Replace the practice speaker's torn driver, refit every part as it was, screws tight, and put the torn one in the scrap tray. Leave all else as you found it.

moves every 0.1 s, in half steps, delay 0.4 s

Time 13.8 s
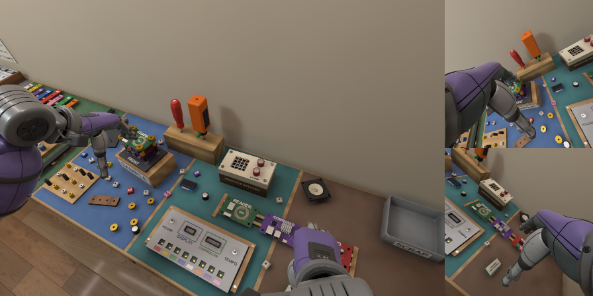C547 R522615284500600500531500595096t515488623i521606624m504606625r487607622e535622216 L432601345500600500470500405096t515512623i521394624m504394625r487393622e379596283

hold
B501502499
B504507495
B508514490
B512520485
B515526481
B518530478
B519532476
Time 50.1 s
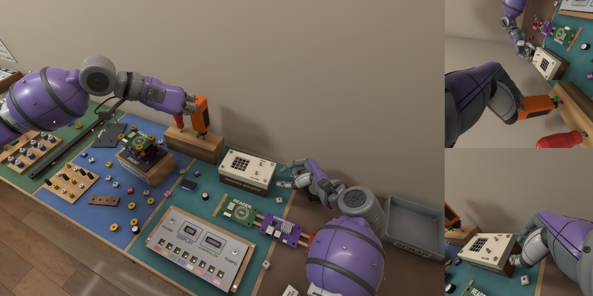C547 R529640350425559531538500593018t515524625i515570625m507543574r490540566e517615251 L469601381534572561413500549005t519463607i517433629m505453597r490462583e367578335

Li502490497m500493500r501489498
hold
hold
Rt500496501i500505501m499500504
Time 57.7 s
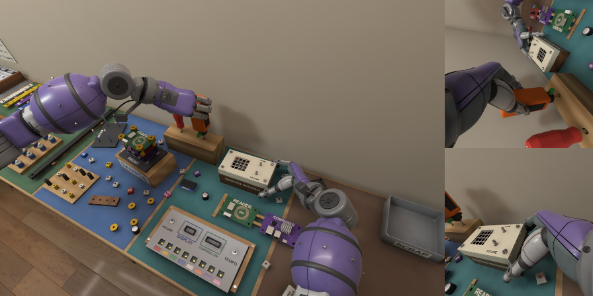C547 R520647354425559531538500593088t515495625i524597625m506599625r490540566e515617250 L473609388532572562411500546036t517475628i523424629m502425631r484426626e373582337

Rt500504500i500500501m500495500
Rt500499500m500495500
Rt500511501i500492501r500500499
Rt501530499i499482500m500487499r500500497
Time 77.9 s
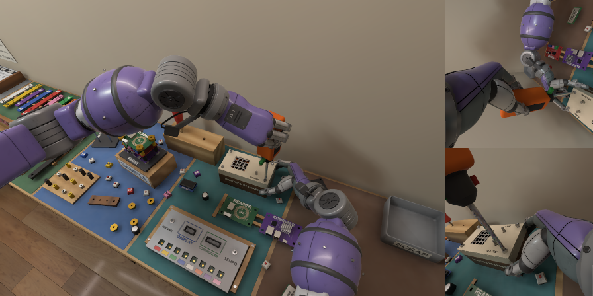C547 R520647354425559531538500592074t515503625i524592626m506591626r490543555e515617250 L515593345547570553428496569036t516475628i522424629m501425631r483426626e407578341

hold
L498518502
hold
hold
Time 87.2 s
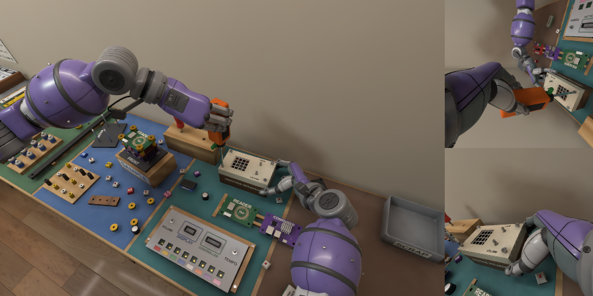C547 R520647354425559531538500592074t515503625i524592625m506591626r490543555e515617250 L487592359546571553428496569036t516475628i522424629m501425631r483426626e380577340

hold
hold
hold
hold
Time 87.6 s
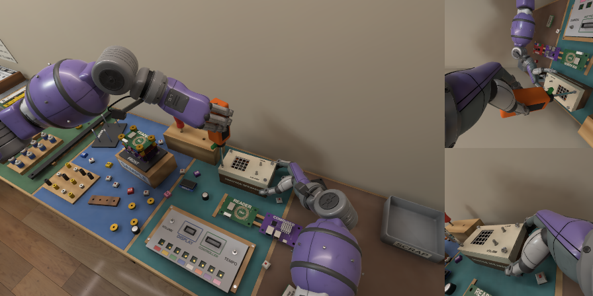C547 R520647354425559531538500592074t515503625i524592625m506591626r490543555e515617250 L487592359546571553428496569036t516475628i522424629m501425631r483426626e380577340

hold
hold
hold
hold
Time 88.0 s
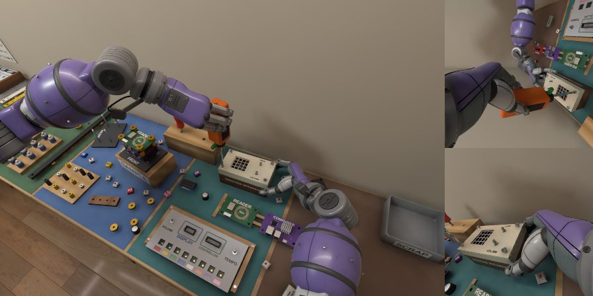C547 R520647354425559531538500592074t515503625i524592625m506591626r490543555e515617250 L487592359546571553428496569036t516475628i522424629m501425631r483426626e380577340

hold
hold
hold
hold
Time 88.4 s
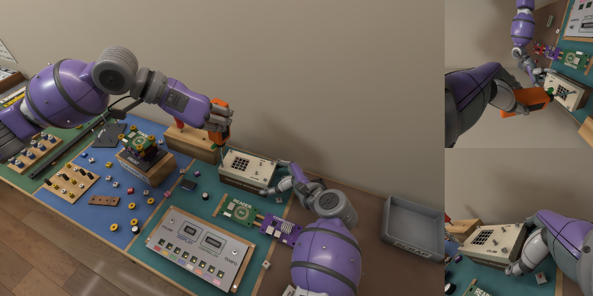C547 R520647354425559531538500592074t515503625i524592625m506591626r490543555e515617250 L487592359546571553428496569036t516475628i522424629m501425631r483426626e380577340

hold
hold
hold
hold
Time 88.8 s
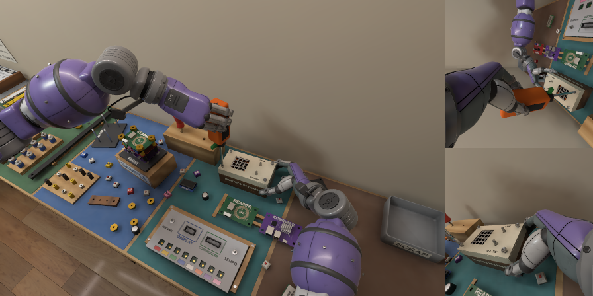C547 R520647354425559531538500592074t515503625i524592625m506591626r490543555e515617250 L487592359546571553428496569036t516475628i522424629m501425631r483426626e380577340

hold
hold
hold
hold
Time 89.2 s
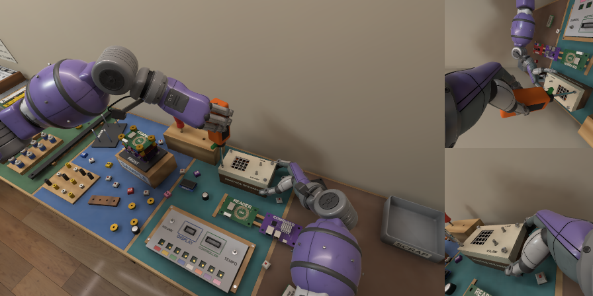C547 R520647354425559531538500592074t515503625i524592625m506591626r490543555e515617250 L487592359546571553427496569036t516475628i522424629m501425631r483426626e380577340

hold
hold
hold
hold
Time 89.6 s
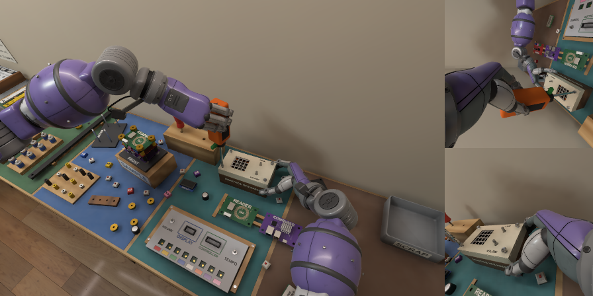C547 R520647354425559531538500592074t515503625i524592625m506591626r490543555e515617250 L487592359546571553427496569036t516475628i522424629m501425631r483426626e380577340

hold
hold
hold
hold
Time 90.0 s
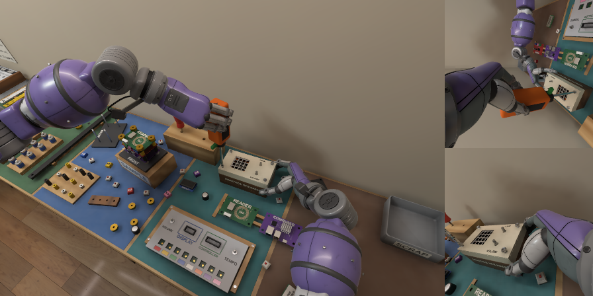C547 R520647354425559531538500592074t515503625i524592625m506591626r490543555e515617250 L487592359546571553427496569036t516475628i522424629m501425631r483426626e380577340

hold
Rt504548491m500476495
hold
hold
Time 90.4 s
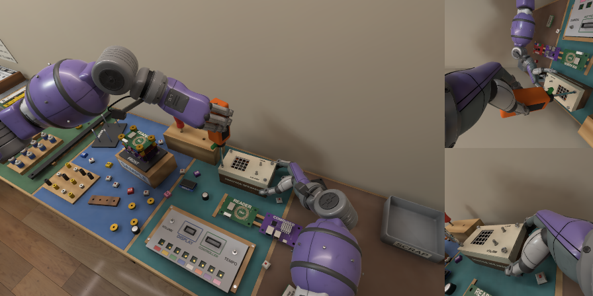C547 R520647354425559531538500592074t515503625i524592625m506591626r490543555e515617250 L487592359546571553427496569036t516475628i522424629m501425631r483426626e380577340

hold
hold
Rt502528499i499486500m500487499 L498508502
Rt500503500i500499500m500499500 L498500502
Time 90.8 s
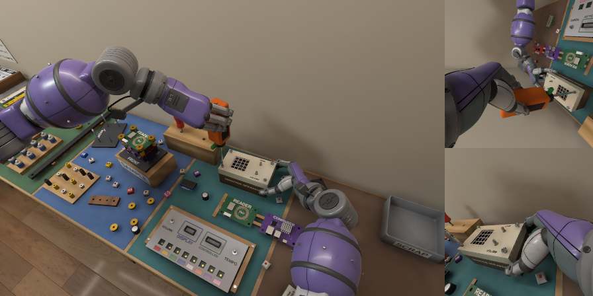C547 R520647354425559531538500592074t515503625i524592625m506591625r490543555e515617250 L487592359546571553427496569036t516475628i522424629m501425631r483426626e380577340

Rt500499500i500501500m500501500 L500498502
Rt500499500i500501500m500501500
Rt500499500i500502500m500502500 L500498500
Rt500499500i500502500m500502500 L500496500
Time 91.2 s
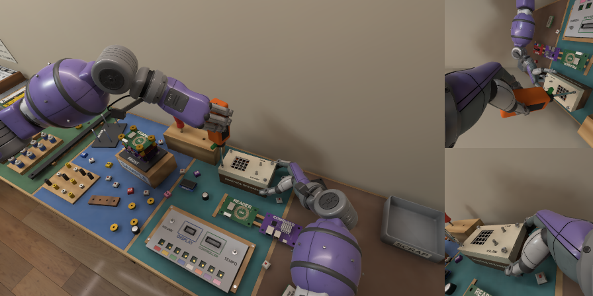C547 R520647354425559531538500592075t515502625i524592625m506592626r490543555e515617250 L486592359546571553428495569036t517475628i522424629m502425631r484426626e380577341

Rt500492500i500508500m500508500r500499503 L500494500
Rt500493500i500506500m500506500r500499505 Le498492502
Rt500496500i500503500r500499505 L500494498
Rr500499505 L500492498
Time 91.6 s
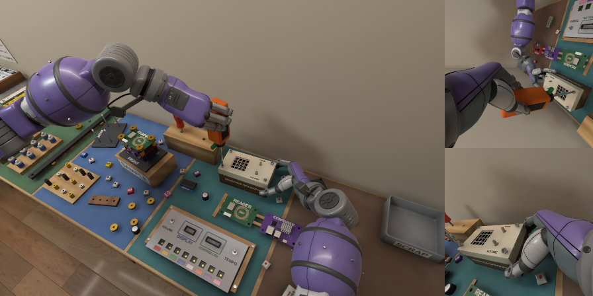C547 R520647354425559531538500592080t515499624i524595625m506594626r490543555e515617250 L487592360545572553428495569036t518475628i522424629m502425631r484426626e380577341

Rr500499505 L500482500
Rr500499504 L498474502
Rr500499503 L494478513500498500500
L485488526500496500500
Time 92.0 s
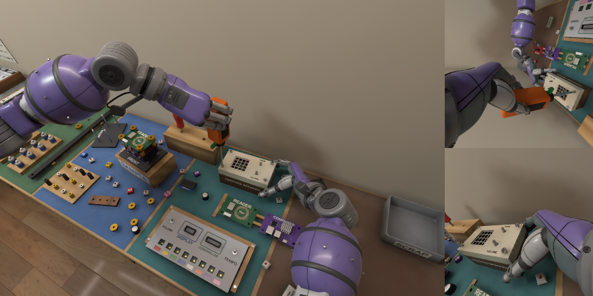C547 R520647354425559531538500592092t515493624i524600625m506600626r490542561e515617250 L487591359545572553427495569036t518475628i522424629m502425631r484426626e380575341

L476494549500492498500
L466498569500488498500
L462500579500484500500
L460500582500484500500
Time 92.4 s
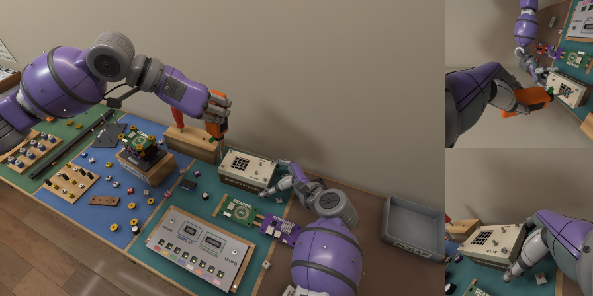C547 R520647354425559531538500592092t515493624i524600626m506600626r490540565e515617250 L485587362544572554427495568036t518475628i522424629m502425631r484426626e380573342

L465498571500486500500
L471502558500490500500
L482512535500494500500
L490522519
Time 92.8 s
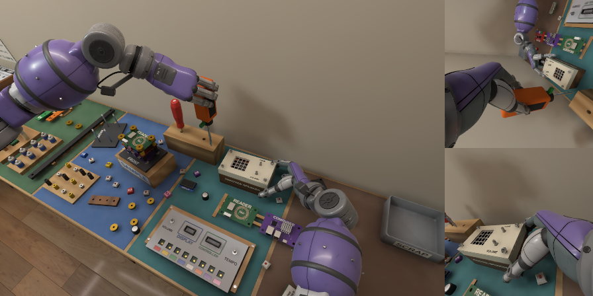C547 R520647354425559531538500592092t515493624i524600626m506600626r490540566e515617250 L477587379539572558420496560036t518475628i522423629m502425631r484426626e376573341

L497516506502498500500
hold
hold
hold
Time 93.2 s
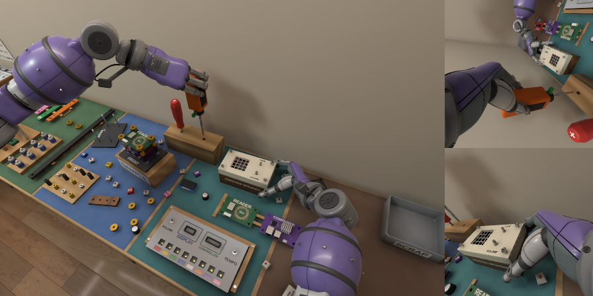C547 R520647354425559531538500592092t515493624i524600626m506600626r490540566e515617250 L472589388536572559417496556036t518475628i522423629m502425631r484426626e376573341

hold
R511484495 L498508500
R525466489 L498518500500498498500
R534456486 L500522500
R534454486 L500524498e496504497
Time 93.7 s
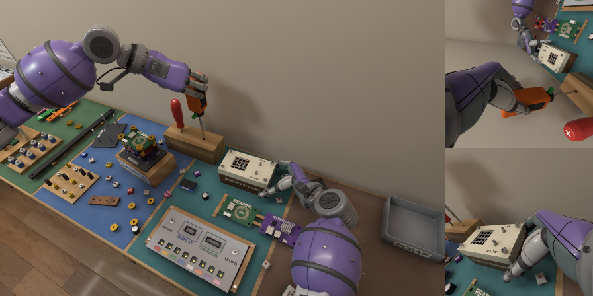C547 R520647354425559531538500592092t515493624i524600626m506600626r490540566e515617250 L472590388536572560417496555036t518475628i522423629m502425631r484426626e375573340

R534456486 L500534498e495508495
R527462489 L500544498e497516492
R515478492 L500550498e497520492
R506492497 L500546500
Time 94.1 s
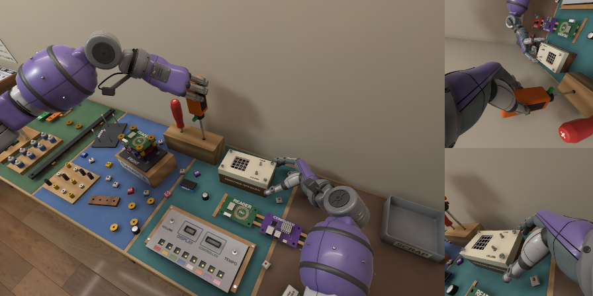C547 R526639352425559531538500592092t515493624i524600626m506600626r490540566e519615248 L472594388536571560416496554036t518475628i522423629m502425631r484426626e374575340

L500538500
L500526498
L500514498
hold
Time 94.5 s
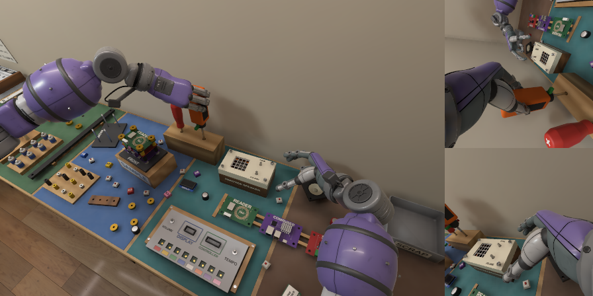C547 R531633350425559531538500592092t515493624i524600626m506600626r490540566e522613248 L472604388536571560416496554036t518475628i522423629m502425631r484426626e374579338

hold
L500502500t495492499i500507500m501507499r501508499
R500500500 Lt501500500i500501500m500501500r500501500
Lt500501500i500499500m500499500r500499500
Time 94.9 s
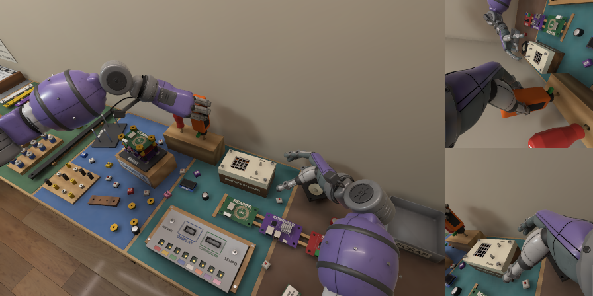C547 R531633350425559531538500592092t515493624i524600626m506600626r490540566e522613248 L472609388536571560416496554036t518475628i522424629m502425631r484426626e374581337

Lt500499500i500497500m500497500r500497500
Lt499500499i500497499m500497499r500497499
Lt500501499i500497499m500497499r500497499
Lt499503498i499500498m501498498r502498498
Lt498504497i499502497m502498496r503496497
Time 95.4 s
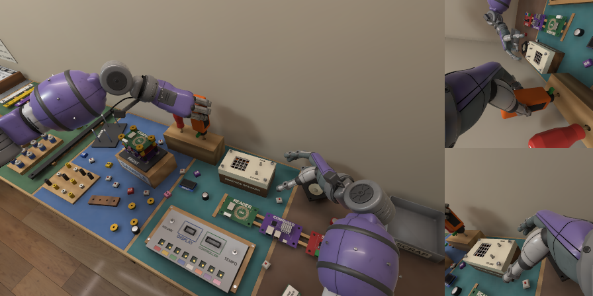C547 R531633350425559531538500592092t515493624i524600626m506600626r490540566e522613248 L472609388536571560416497554040t518478628i522422629m502424631r484425626e374581337

Lt498506497i499500497m502495496r503494497
Lt498509498i499495498m501491497r502490498
Lt499512499i500490499m500487499r501487499
Lt499515500i500487500m500486500r501485500
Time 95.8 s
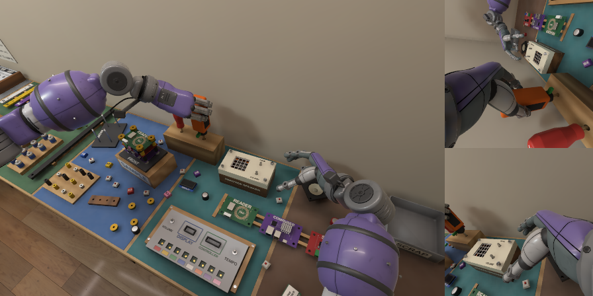C547 R531633350425559531538500592092t515493624i524600626m506600626r490540566e522613248 L472609388536571560416496554043t517480626i522422627m503421628r485422624e374581337

Lt499513500i500488500m500489500r500488500
Lm500495500r500495500
Lm500500499r500501500
Lm500503500r500503500
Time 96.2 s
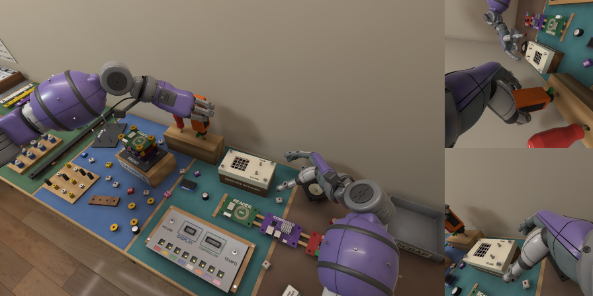C547 R531633350425559531538500592092t515493624i524600626m506600626r490540566e522613248 L472609388536571560416496554067t515493624i521413625m504408626r487408622e374581337

hold
hold
L492482487t500506500i500494500m500494500r500494500
L485464474t500507500i500493500
L480452466
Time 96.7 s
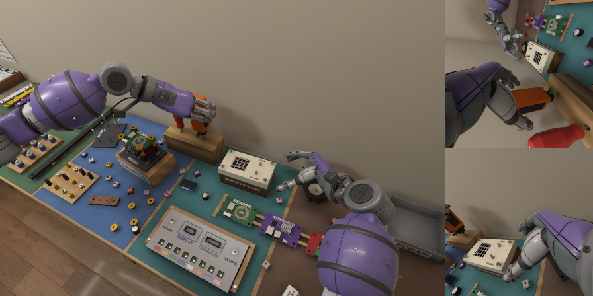C547 R531633350425559531538500592092t515493624i524600626m506600626r490540566e522613248 L472609388536571560416496554081t515501624i521406625m504405626r487404622e374581337

L480454466498498500500
L492468471494492499500
L507488477490482497500
L520506483487474496500
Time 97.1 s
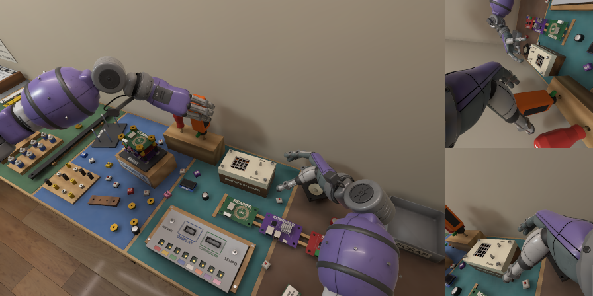C547 R531633350425559531538500592092t515493624i524600626m506600626r490540566e522613248 L470603383536571560416496554094t514508624i521399625m504400626r487399622e369578337

L528516486485470496500
L530520486483468494500
L530520486483468494500
L528518486483468494500
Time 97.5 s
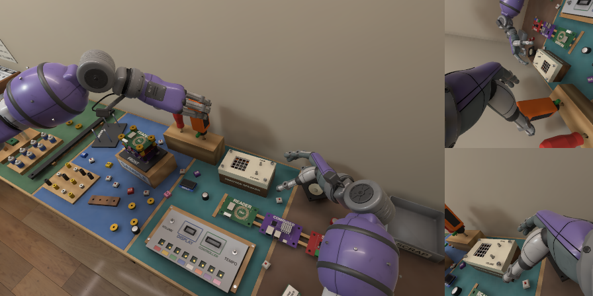C547 R531633350425559531538500592092t515493624i524600626m506600626r490540566e522613248 L470599378530575560410501543094t514508624i521399625m504399626r487399622e368578336

L528518486483468494500
L529518488483468494500
L529520488483468494500
L531520488483468494500
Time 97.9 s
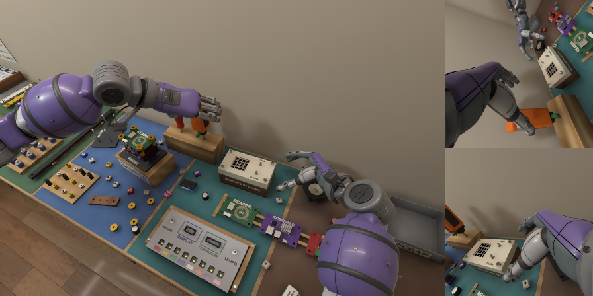C547 R531633350425559531538500592092t515493624i524600626m506600626r490540566e522613248 L476604375519581556402509520094t514508624i521399625m504399626r487399622e375583337

L531520488483466496500
L529518488483468496500
L529520488483468494500
L529520488483468494500e543516492
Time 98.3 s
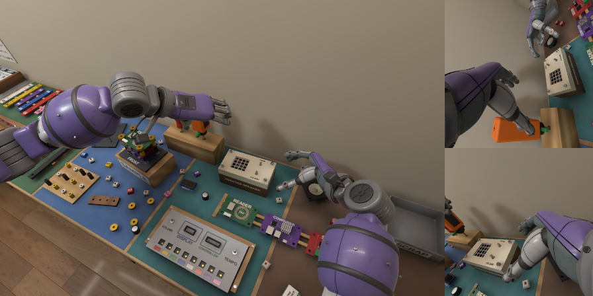C547 R531633350425559531538500592092t515493624i524600626m506600626r490540566e522613248 L482608372510587548401515494094t514508624i521399625m504399626r487399622e384589336

L529520488483466496500
L527518489485468496500
L529520488483468494500
L529520488483468494500
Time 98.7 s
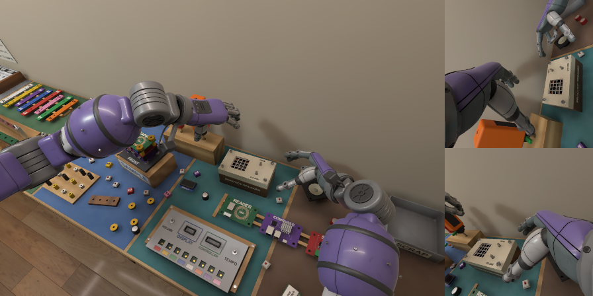C547 R531633350425559531538500592092t515493624i524600626m506600626r490540566e522613248 L489613369503593537407516467094t514508624i521399625m504399626r487399622e394593334

L527520489483468494500
L527520489485468496500
L527518490485468496500
L529520488483468494500
